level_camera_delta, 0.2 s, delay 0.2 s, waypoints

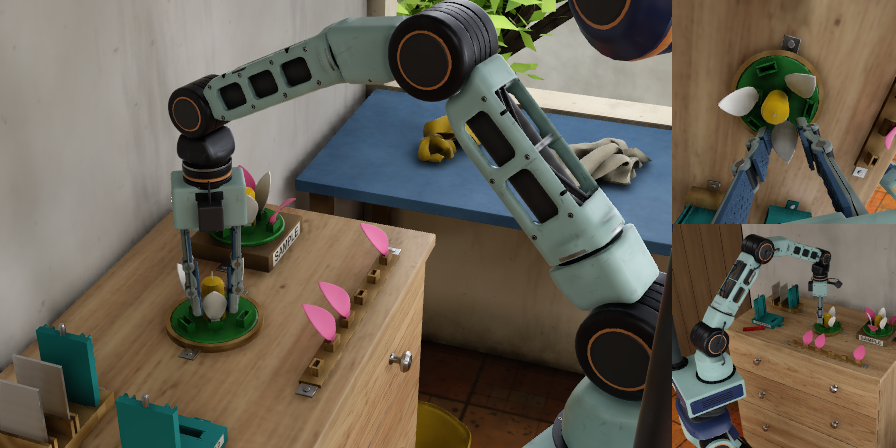R -165 785 1170, 0 100 -4, 99 1 16, 36. Base. Camera 853, 0 50 87, 100 0 0

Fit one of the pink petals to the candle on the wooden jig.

R500500500500500500512
